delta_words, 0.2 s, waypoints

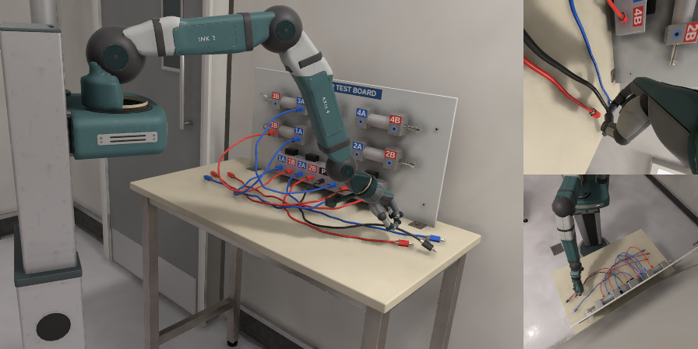R 377 501 1153, 54 76 -37, 57 -1 82, 0, tips 18 37 107, 19 52 109, 7 45 63. Base. Camera 1396, 2 31 95, 100 -5 0

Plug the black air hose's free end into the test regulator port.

R left 39 down 4 near 24 cw 2 tipleft 1t504524481i506477479m500500500 B500500500
